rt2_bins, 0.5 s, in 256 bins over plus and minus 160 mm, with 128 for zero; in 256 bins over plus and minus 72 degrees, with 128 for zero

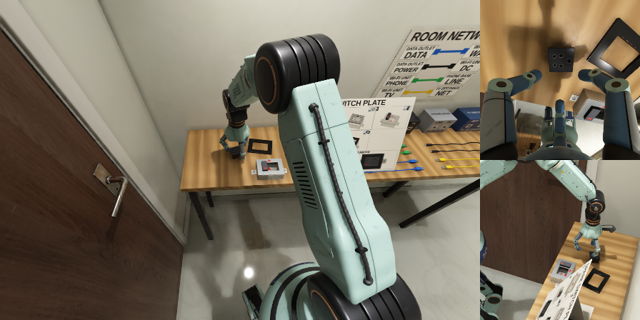R 543 -25 71, 0 0 -100, -53 -85 0, 66, tips 0 -41 147, 36 20 147, -35 20 147. Base. Camera 40 181 712, 56 -24 -79, -40 -92 0

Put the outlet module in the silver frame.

0 140 127 124 128 128 128 136 128 128 128 128 128 128 128 128 128 128 128 128
